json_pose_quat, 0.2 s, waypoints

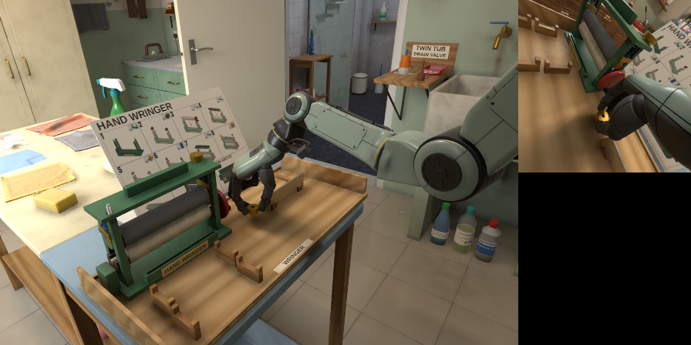R 428 -498 828, 0 0 -100, 98 -19 0, 20, tips 20 37 148, 31 77 150, 8 75 150, -14 48 73. Base. Camera 540 224 1282, -16 -88 -45, -98 20 -4
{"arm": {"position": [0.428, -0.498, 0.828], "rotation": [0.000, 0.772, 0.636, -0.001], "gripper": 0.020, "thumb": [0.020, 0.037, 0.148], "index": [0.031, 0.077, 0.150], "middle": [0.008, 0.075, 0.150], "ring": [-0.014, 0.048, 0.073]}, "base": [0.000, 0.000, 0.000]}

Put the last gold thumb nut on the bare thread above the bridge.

{"arm": {"position": [0.430, -0.497, 0.878], "rotation": [0.000, 0.769, 0.640, -0.001], "gripper": 0.005, "thumb": [0.021, 0.052, 0.143], "index": [0.030, 0.069, 0.147], "middle": [0.007, 0.067, 0.147], "ring": [-0.014, 0.049, 0.070]}, "base": [0.000, 0.000, -0.001]}
